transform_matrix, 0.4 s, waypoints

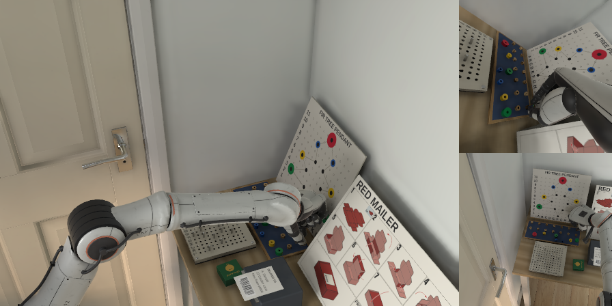R 729 -279 42, 17 -20 -97, 92 38 8, 0, tips 21 51 176, 23 81 178, 9 62 106, -14 57 93, -30 56 85. Base. Camera -246 -789 1169, 63 48 -61, 60 -80 -2
matrix: -0.355 0.920 0.165 0.729 0.902 0.384 -0.197 -0.279 -0.245 0.079 -0.966 0.042; gripper: 0.000; thumb: 0.021 0.051 0.176; index: 0.023 0.081 0.178; middle: 0.009 0.062 0.106; ring: -0.014 0.057 0.093; little: -0.030 0.056 0.085
base: 0.000 0.000 0.000

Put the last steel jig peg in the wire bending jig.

matrix: -0.355 0.920 0.166 0.728 0.902 0.384 -0.198 -0.279 -0.245 0.079 -0.966 0.041; thumb: 0.021 0.054 0.176; index: 0.024 0.074 0.178
